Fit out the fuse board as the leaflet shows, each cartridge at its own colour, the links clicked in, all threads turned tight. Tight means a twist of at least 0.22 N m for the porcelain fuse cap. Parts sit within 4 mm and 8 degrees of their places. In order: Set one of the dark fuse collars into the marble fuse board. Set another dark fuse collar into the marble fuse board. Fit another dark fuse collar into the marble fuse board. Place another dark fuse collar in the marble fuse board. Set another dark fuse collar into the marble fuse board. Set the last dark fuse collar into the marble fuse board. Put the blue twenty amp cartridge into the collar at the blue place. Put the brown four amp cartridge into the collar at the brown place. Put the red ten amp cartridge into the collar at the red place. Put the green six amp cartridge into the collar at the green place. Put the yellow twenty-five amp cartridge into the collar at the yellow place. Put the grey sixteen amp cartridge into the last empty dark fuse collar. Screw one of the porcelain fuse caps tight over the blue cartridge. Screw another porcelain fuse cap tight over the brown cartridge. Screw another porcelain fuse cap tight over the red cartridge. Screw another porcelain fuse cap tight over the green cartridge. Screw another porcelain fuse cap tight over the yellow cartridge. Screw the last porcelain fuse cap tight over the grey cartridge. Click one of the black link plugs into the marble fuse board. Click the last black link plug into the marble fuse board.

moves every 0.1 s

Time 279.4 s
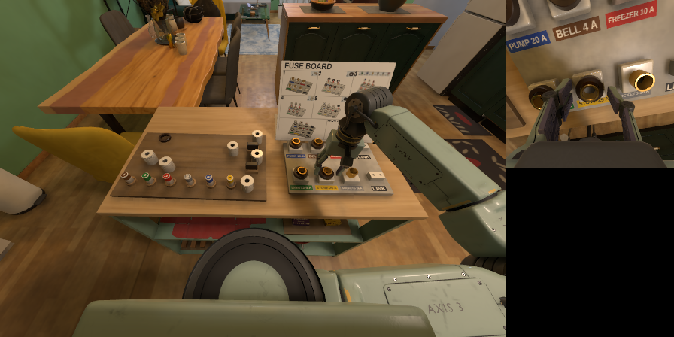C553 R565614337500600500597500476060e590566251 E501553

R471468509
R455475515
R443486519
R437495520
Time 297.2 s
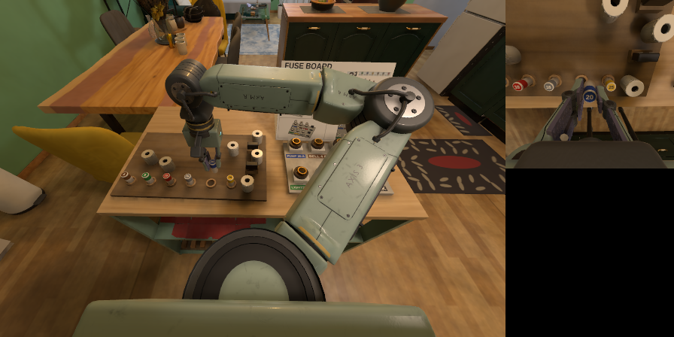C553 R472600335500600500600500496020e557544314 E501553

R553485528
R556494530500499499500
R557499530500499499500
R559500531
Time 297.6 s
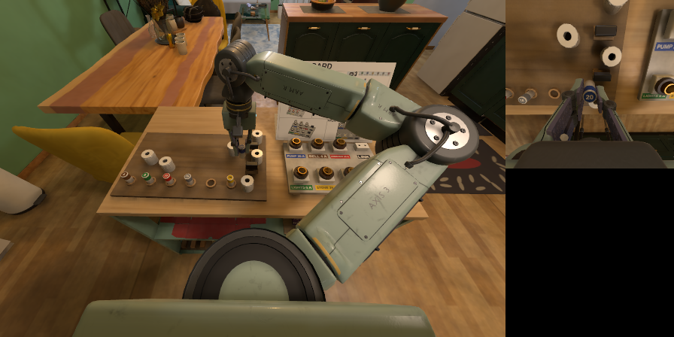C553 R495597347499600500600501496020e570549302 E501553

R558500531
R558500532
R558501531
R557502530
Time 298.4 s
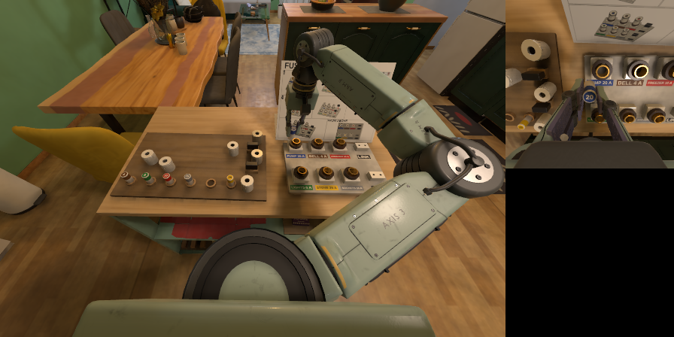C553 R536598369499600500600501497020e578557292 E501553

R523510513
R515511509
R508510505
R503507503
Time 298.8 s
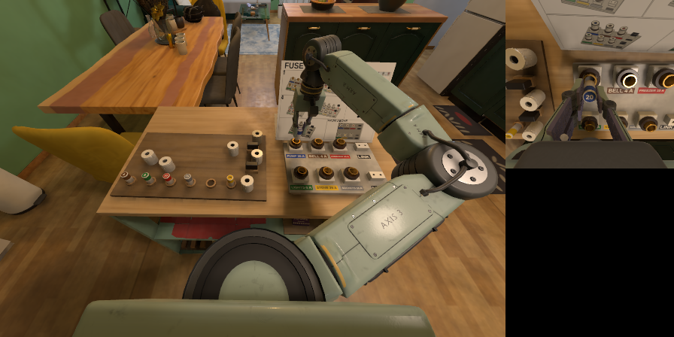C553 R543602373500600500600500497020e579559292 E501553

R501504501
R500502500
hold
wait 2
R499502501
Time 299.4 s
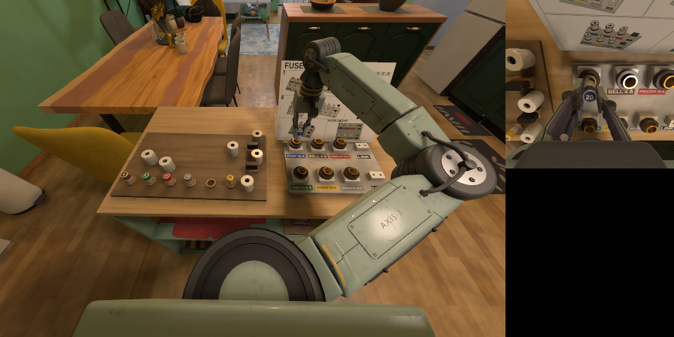C553 R544603373500600500600500497020e579559292 E501553

R499505501
R499507501
R500508500
R500509500
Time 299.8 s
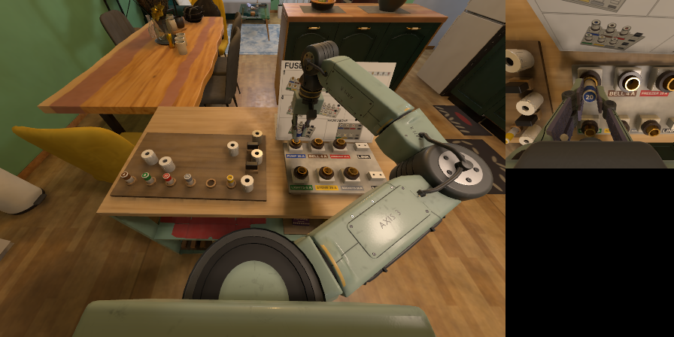C553 R543606374500600500600500497020e579561292 E501553

R500511500
R500512500
R500510500
R500506500
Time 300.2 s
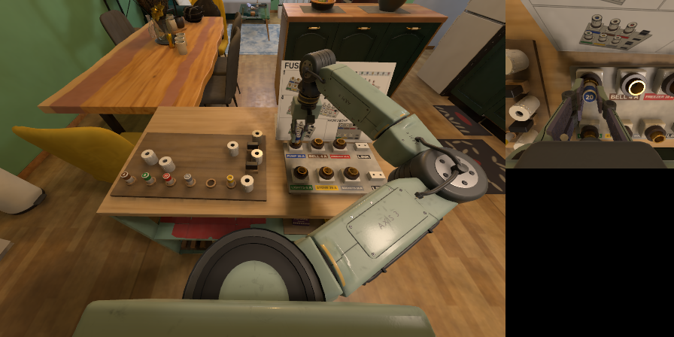C553 R543610374500600500600500497020e579563292 E501553

hold
hold
R500500500500500500516
hold
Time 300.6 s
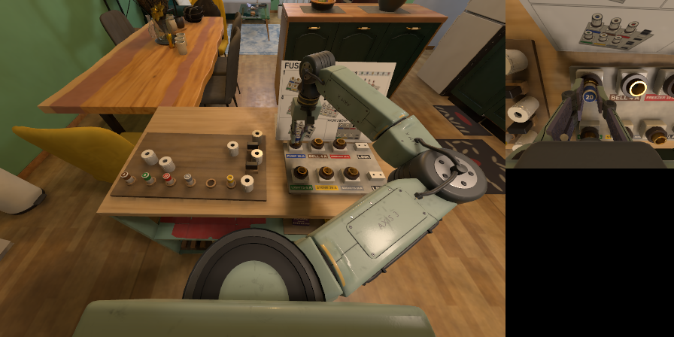C553 R543611374500600500600500497020e579563292 E501553

hold
hold
hold
hold
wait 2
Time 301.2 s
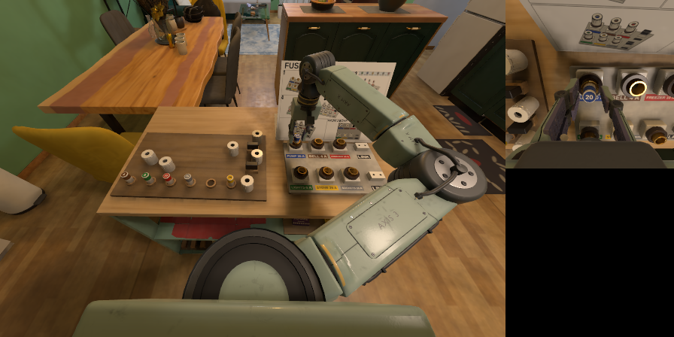C553 R543611374500600500600500497036e580563292 E501553

R500491500
R499480500
R492464498
R481456495e492471504
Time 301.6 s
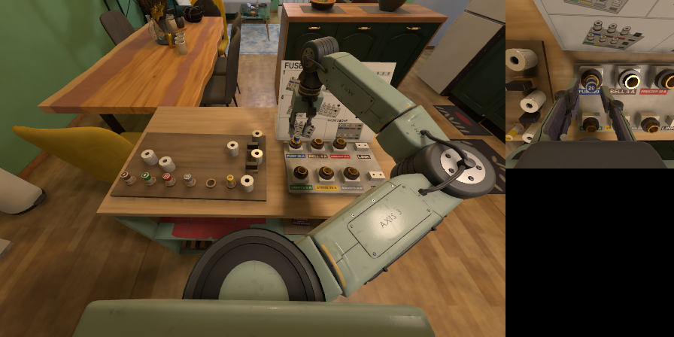C553 R541601373500600500600500497036e579559292 E501553

R462466490e489463503
R445484484499501500500e488470506
R435498482499502500500
R432502482500502501500
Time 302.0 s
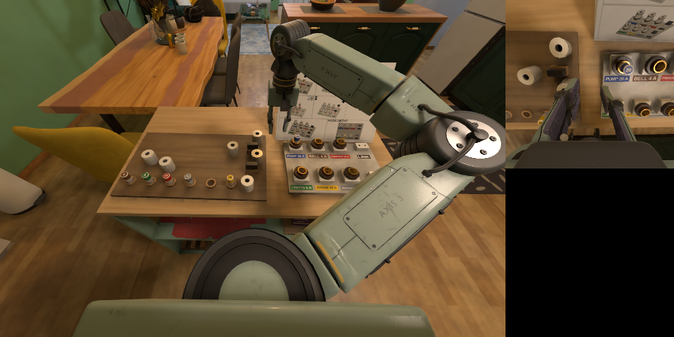C553 R519594367501600500600499496036e574547295 E501553

R433503482500502501500
R433503482500502501500
R433503482500502500500e475498530
R433503482499502501500
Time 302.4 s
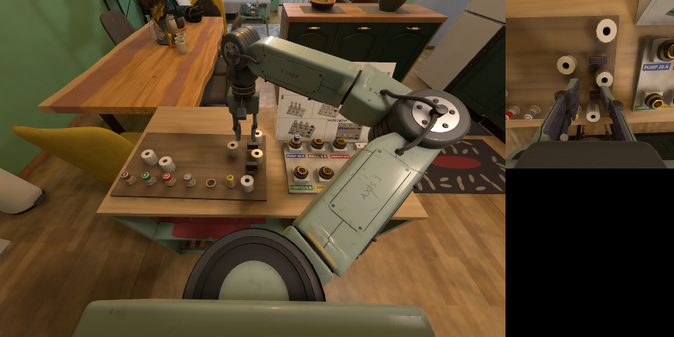C553 R491595360501600500600499493036e565545306 E501553

R432503482499503501500
R435503483
R433503481500502501500
R433503482500502501500
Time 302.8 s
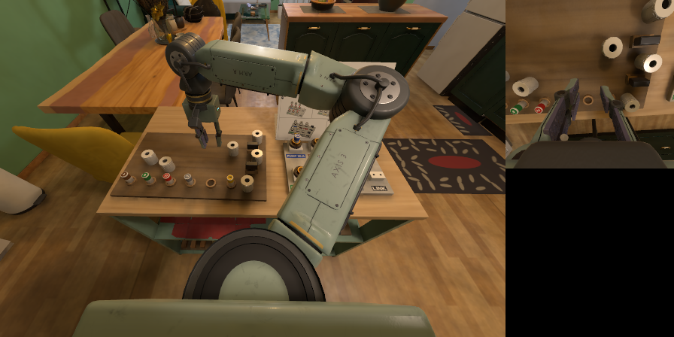C553 R463597352501600500599499489036e550542319 E501553

R434502483500502501500
R432502482500502501500e446500527
R434502482500503500500
R434503482
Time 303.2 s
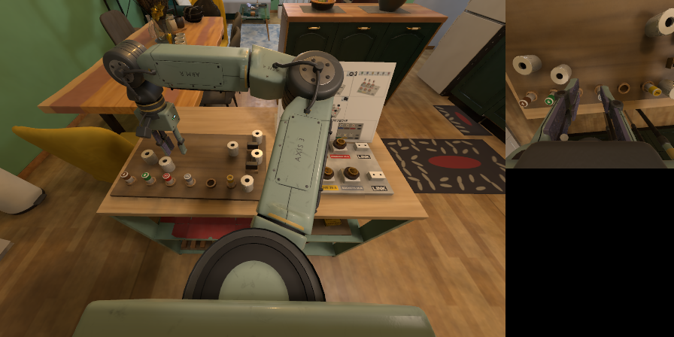C553 R436598345501600499599499486036e527541330 E501553

R435503483501502501500e441504516
R433503483501502501500e438514515
R434504483500502501500e438514510
R439506484
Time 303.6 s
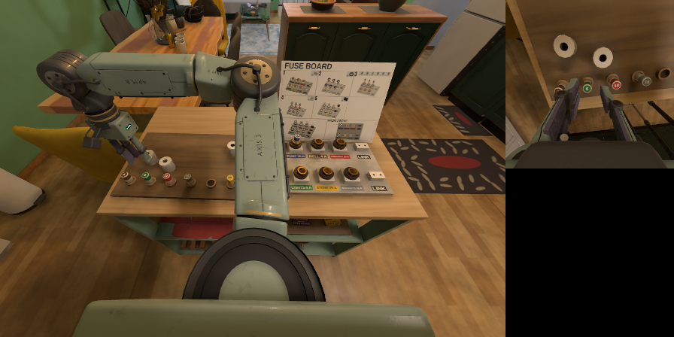C553 R408599338501600499599499483036e501544336 E501553

R447509486
R458514489
R472517493
R484517497
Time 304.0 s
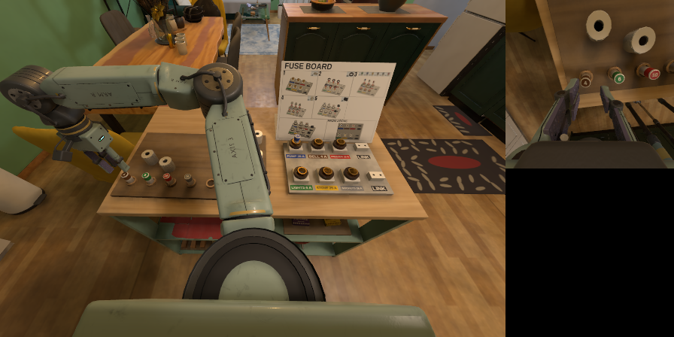C553 R394604334501600500599499483036e483547335 E501553

R493514499
R497510500
R499506500
hold
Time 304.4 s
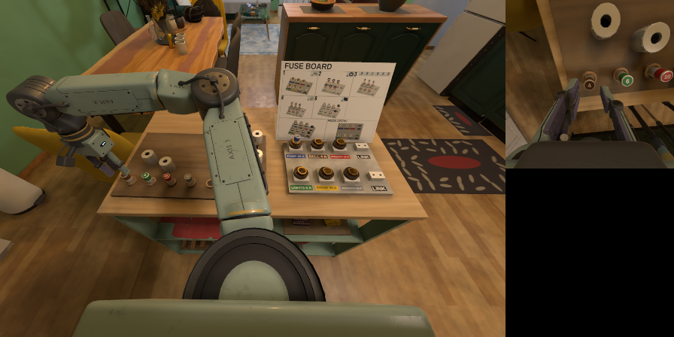C553 R391609333500600500599500483036e481550336 E501553

hold
hold
hold
R500508502
R500516503
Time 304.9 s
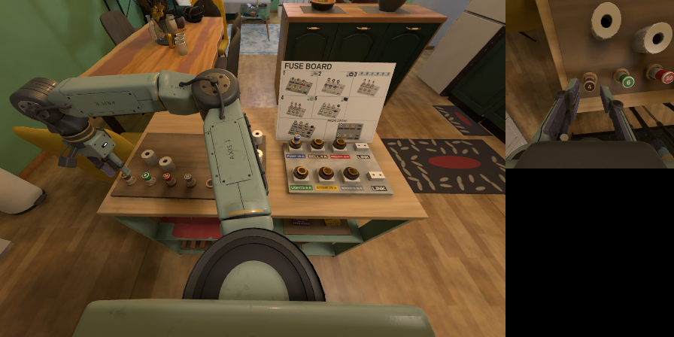C553 R391611334500600500599500483036e482550336 E501553

R500520502
R500519501
R500513500
R500508500
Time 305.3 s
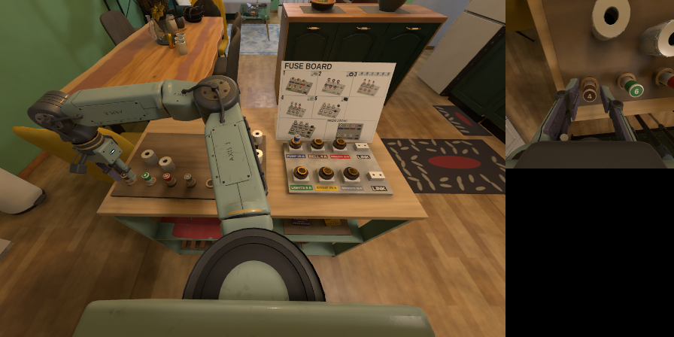C553 R391617334500600500599500483036e482554337 E501553

R500503500
hold
hold
R500500500500501500480
hold
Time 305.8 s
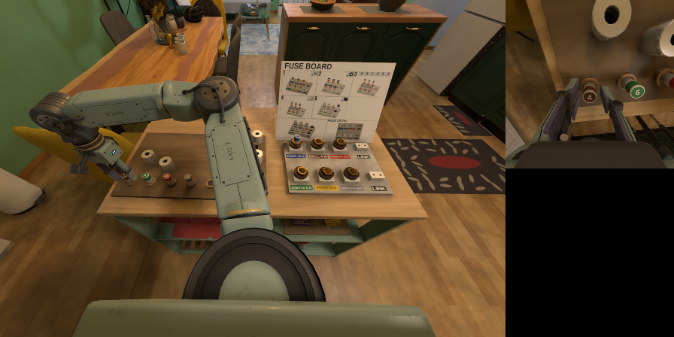C553 R391618334500600500599500483035e482554337 E501553

R500500500500500500500
hold
hold
hold
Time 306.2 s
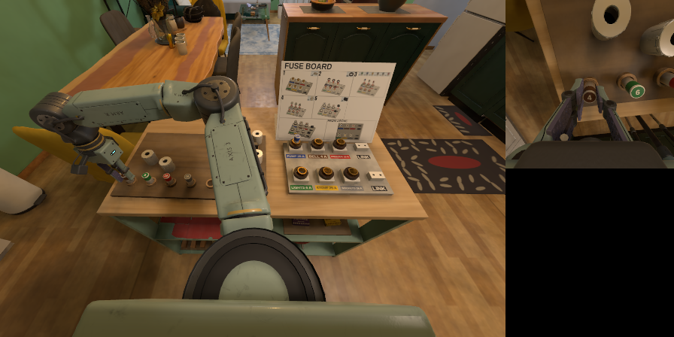C553 R391618334500600500599500483020e482554337 E501553

R500500500500500500494
hold
hold
hold
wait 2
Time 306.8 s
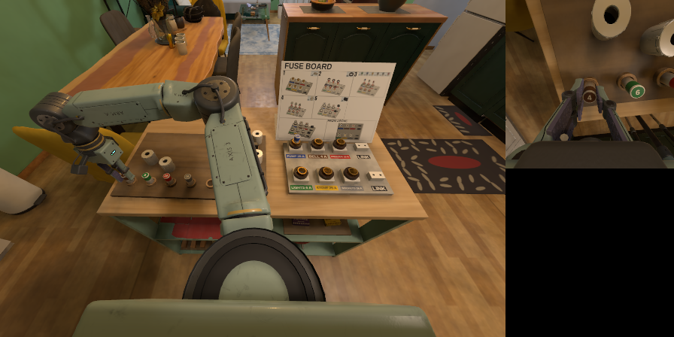C553 R391618334500600500599500483020e482554337 E501553

hold
R500491500
R501479500
R503461501
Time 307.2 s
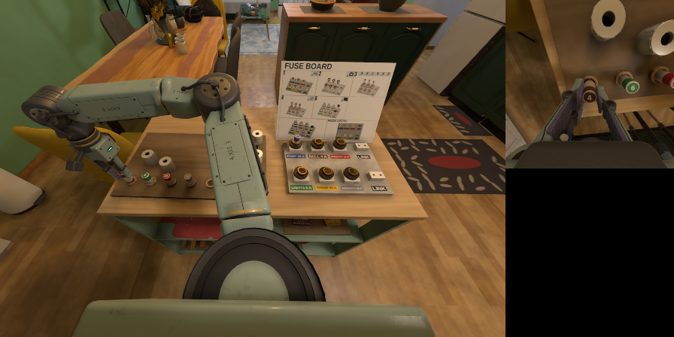C553 R392613334500600500599500483020e482552336 E501553

R508449502
R526451506
R545463510
R559479514
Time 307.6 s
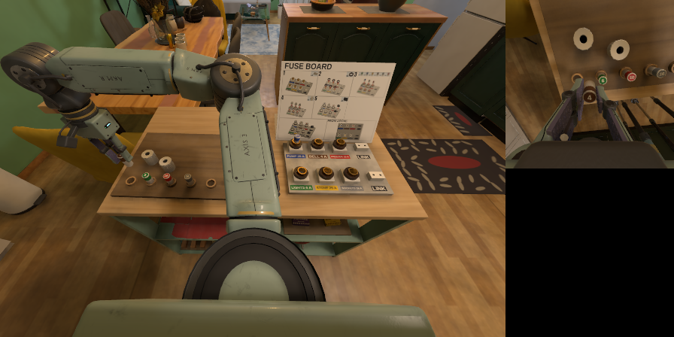C553 R405594337499600500599501483020e492543335 E501553

R565490515
R566498515
R567501515
R567501515
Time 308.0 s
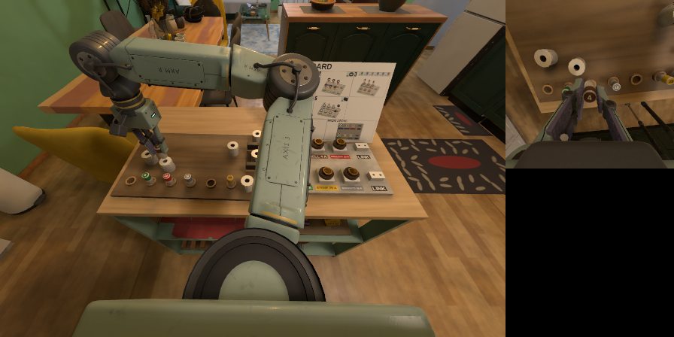C553 R432593343499600500599501483020e518543333 E501553

R568501515
R568501516
R569501516
R569501516
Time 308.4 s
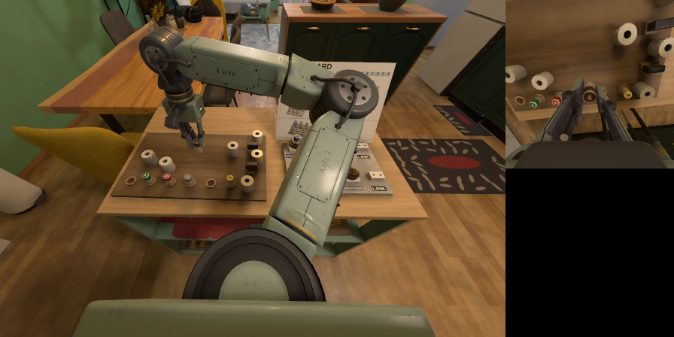C553 R460593349499600500599501483020e543546325 E501553

R567501515
R568501516
R567500515e541499463
R567500515e536491460
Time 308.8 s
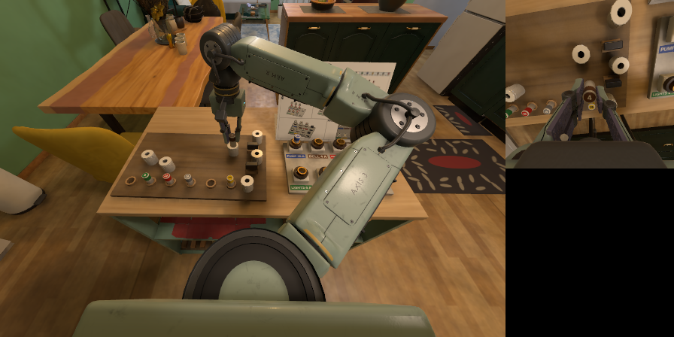C553 R488593356500600500599500483020e562550312 E501553

R568500515e532496462
R566500515
R568501516e523506470
R567500516e518494468
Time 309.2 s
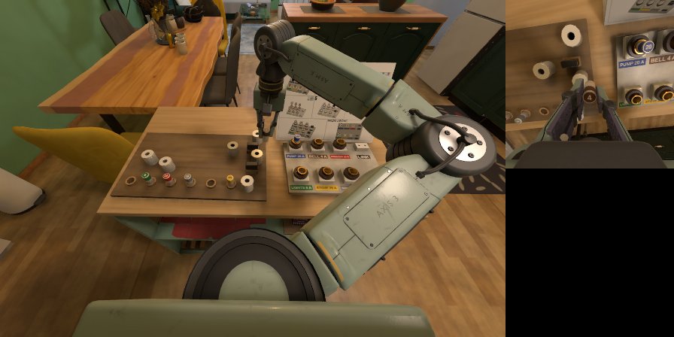C553 R515593362499600500599500483020e573550297 E501553

R567500515e514493472
R567500515e512499478
R566501515
R566502516
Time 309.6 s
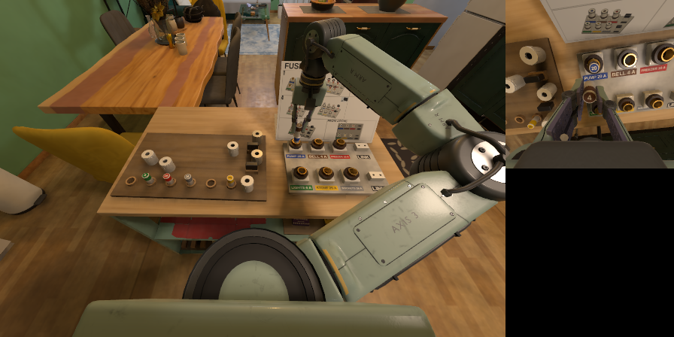C553 R543593368499600500599501483020e579550288 E501553

R561505514
R552510512
R538515509
R525519507
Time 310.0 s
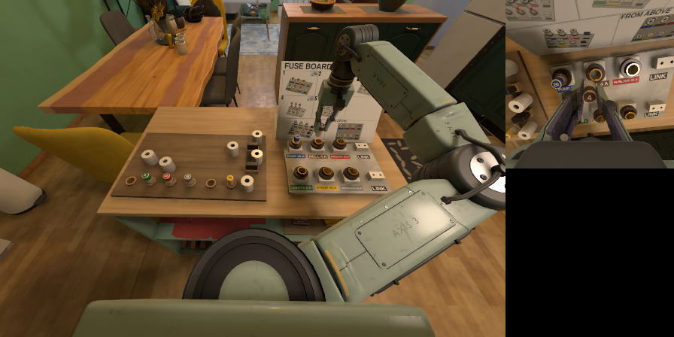C553 R563598372500600499598500483020e581554285 E501553

R514519504
R506515502
R502510501
R500506501
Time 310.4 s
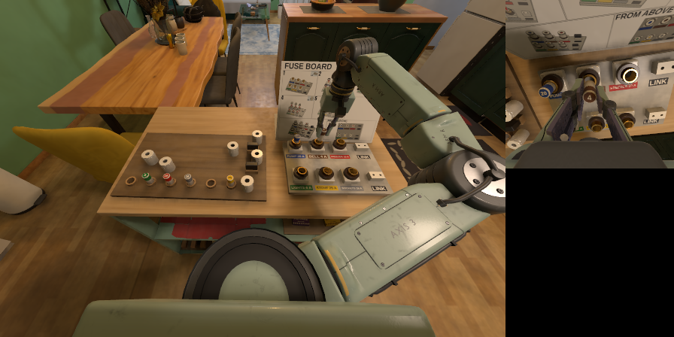C553 R566603373500600500599500483020e582557285 E501553

hold
hold
hold
hold
R500503500
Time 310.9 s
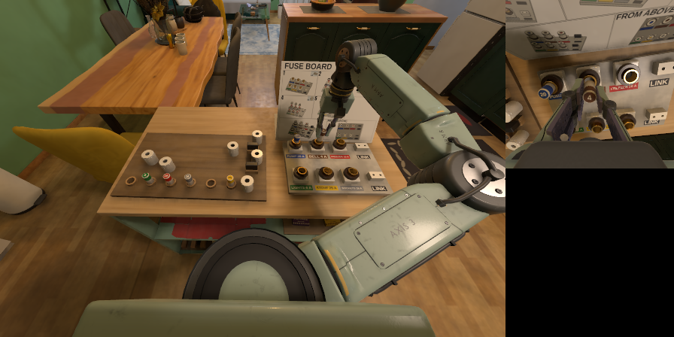C553 R566604373500600500599500483020e582557285 E501553

R500505501
R500507501
R499507501
R499509500
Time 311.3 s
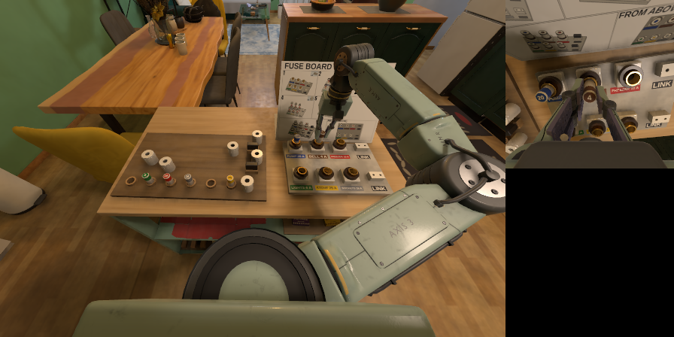C553 R565607373500600500599500483020e582558285 E501553

R500511500
R500512500
R500510500
R500506500
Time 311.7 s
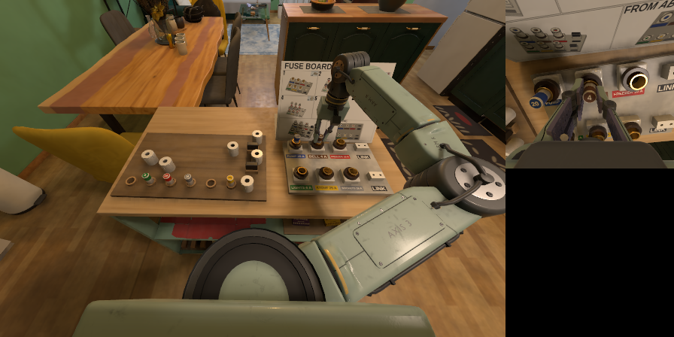C553 R565611373500600500599500483020e582561285 E501553

hold
R500500500
hold
R500500500500500500516
hold
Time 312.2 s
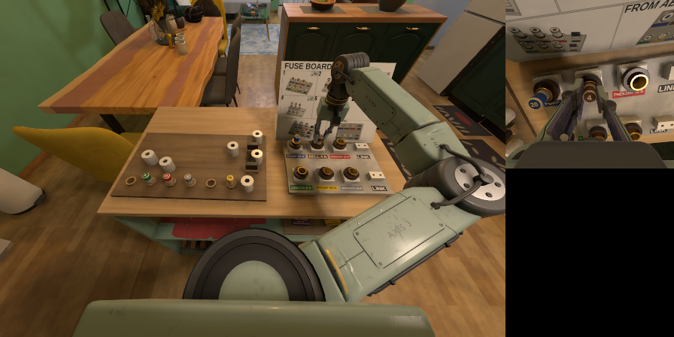C553 R565611373500600500598500483022e582561285 E501553

hold
hold
hold
hold
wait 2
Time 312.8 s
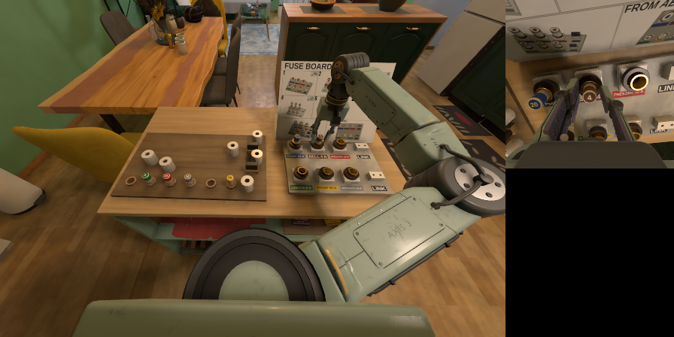C553 R565611373500600500599500483036e582561285 E501553

R500491500
R499480500
R492464498
R482456494500501500500
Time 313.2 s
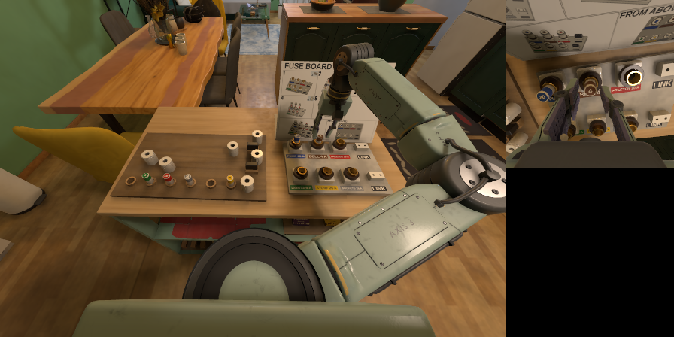C553 R564604373500600500598500483036e581557285 E501553

R462466488
R444484483500501500500
R435498481500502500500
R433502480500503500500
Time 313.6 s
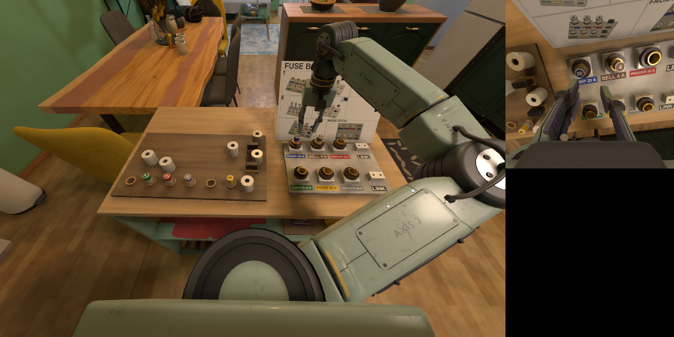C553 R545594367501600501598499481036e580551286 E501553

R432504479499504501500
R431504480499504501500
R432503480499504501500
R432503480500504501500e483488522
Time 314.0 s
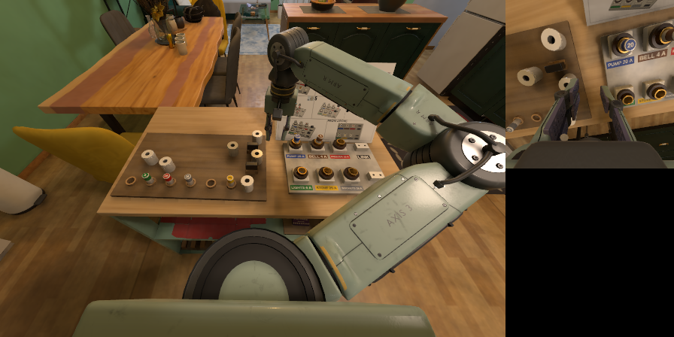C553 R517596359501600500597499475036e576548292 E501553

R432503479500504501500
R433504480499504501500
R434504480499504501500
R433504480500504501500
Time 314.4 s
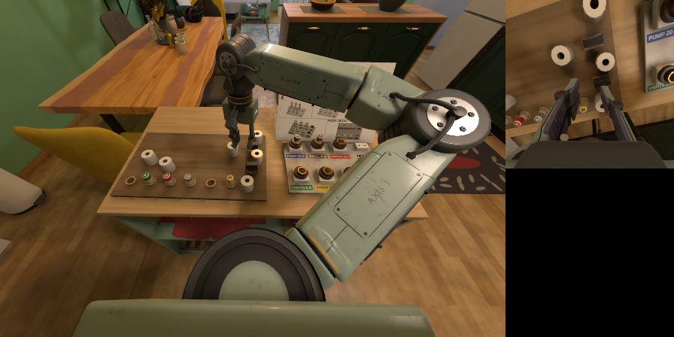C553 R489597351501600500595499470036e566542304 E501553

R433503480500504501500e463503539
R432503480500503501500e458506541
R433504480500503501500e453498536
R433503480500503501500e448499534
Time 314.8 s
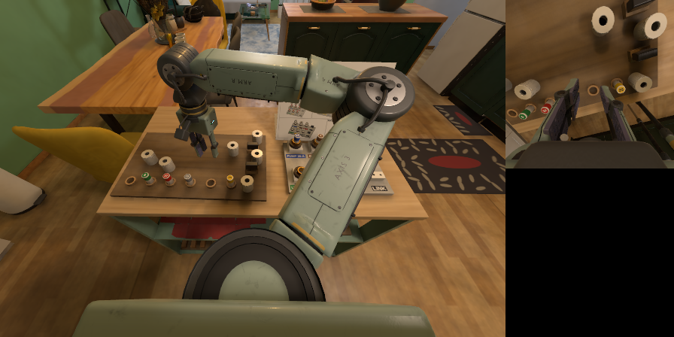C553 R461598343501600500594499465036e548541319 E501553

R435503480500503501500e446508533
R439506482500503501500e446508528
R447510484e451503520
R457514487
